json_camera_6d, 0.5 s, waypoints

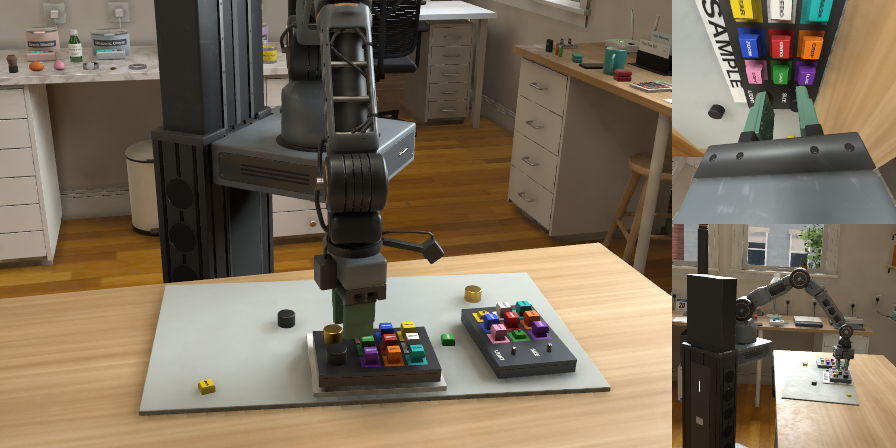R 22 124 1026, -1 92 38, 31 37 -88, 30. Base. Camera 1392, 1 -92 -38
{"arm": {"position": [0.022, 0.124, 1.026], "rotation": [0.951, -0.114, 0.288, 0.309, 0.366, -0.878], "gripper": 0.030}, "base": [0.000, 0.000, 0.000]}

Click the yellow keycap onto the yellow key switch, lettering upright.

{"arm": {"position": [-0.148, 0.158, 0.993], "rotation": [0.911, -0.147, 0.385, 0.412, 0.351, -0.841], "gripper": 0.030}, "base": [0.000, 0.000, 0.000]}
